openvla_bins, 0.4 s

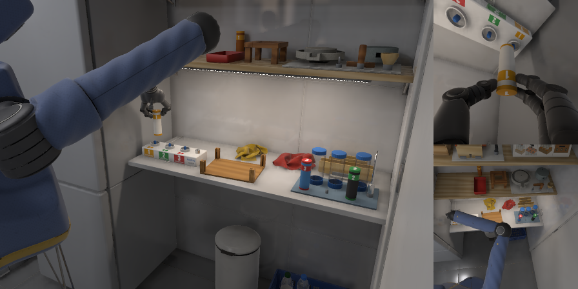R -291 -154 1675, 0 51 86, -100 -3 1, 30, tips 0 -26 175, 15 28 177, -15 26 177. Base. Camera 652, 0 -94 -34

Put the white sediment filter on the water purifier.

115 139 150 128 130 129 26 128 128 128 128 128 128 128 128 128 128 128 128
